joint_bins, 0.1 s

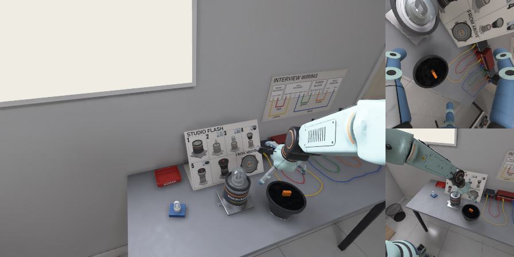R joints 16 12 110 1 19 39, 533 -163 259, 50 -17 -85, 45 -78 42, 142, tips 0 -92 140, 80 46 141, -80 47 140. Torso joints 277. Base. Camera 61 203 748, 84 -7 -54, -8 -100 0

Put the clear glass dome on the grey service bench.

123 125 137 132 110 133 255 128 128 128 128 128 128 128 128 128 128 128 128 128
